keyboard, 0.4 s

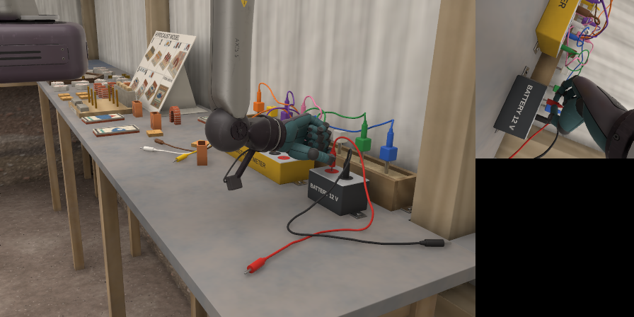R 193 264 829, 94 31 -13, 15 -3 99, 0, tips 18 36 106, 19 56 108, 7 45 63, -10 43 56, -22 42 51. Base. Camera 352, 0 31 95, 100 -1 0

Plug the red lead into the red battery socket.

> x1 thumb 1 9 -7 index 2 -7 -6
